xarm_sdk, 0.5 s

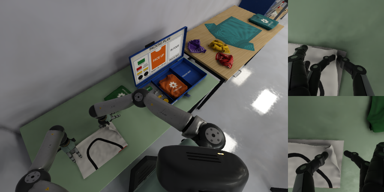R 598 34 66, 5 -6 -100, 7 -100 6, 39, tips 0 -29 145, 23 100 131, 0 28 146, -23 102 129. L 607 337 24, -7 14 -99, 100 1 -7, 0, tips 0 10 146, 23 -78 145, 0 -7 148, -23 -77 145. Base. Camera 163 70 1053, 38 -36 -85, -66 -75 3
right.set_servo_cartesian([597.9, 33.7, 65.5, 176.6, -2.6, 4.4])
right.set_gripper_position(264)
right.move_thumb(0.0, -29.0, 144.8)
right.move_index(23.0, 100.4, 131.2)
right.move_middle(0.0, 27.8, 146.2)
right.move_ring(-23.0, 102.5, 129.1)
left.set_servo_cartesian([607.1, 337.2, 24.4, -176.2, -7.9, 90.0])
left.set_gripper_position(0)
left.move_thumb(0.0, 9.9, 145.5)
left.move_index(23.0, -78.0, 145.2)
left.move_middle(0.0, -7.0, 148.4)
left.move_ring(-23.0, -77.5, 145.1)
base.move(0.0, 0.0, 0.0)

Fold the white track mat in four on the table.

right.set_servo_cartesian([597.9, 33.6, 65.5, 176.6, -2.6, 4.4])
right.set_gripper_position(263)
right.move_thumb(0.0, -29.2, 144.7)
right.move_index(23.0, 103.5, 128.1)
right.move_middle(0.0, 27.9, 146.1)
right.move_ring(-23.0, 102.7, 129.0)
left.set_servo_cartesian([607.1, 337.1, 24.3, -176.2, -8.0, 90.0])
left.move_thumb(0.0, -8.9, 136.3)
left.move_index(23.0, -77.8, 145.3)
left.move_middle(0.0, 22.0, 131.4)
left.move_ring(-23.0, -77.9, 145.1)
base.move(0.2, 0.0, 0.0)
